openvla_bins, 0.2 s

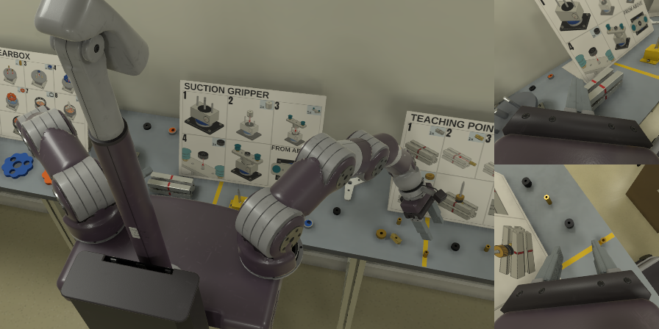R 501 171 1567, 49 78 40, -60 63 -49, 56. L -291 21 1678, 69 -41 60, 57 82 -9, 0. Base. Camera 1417, -5 -61 -79

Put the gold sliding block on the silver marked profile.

125 128 128 137 103 132 152 128 137 138 128 127 127 0 128 128 128
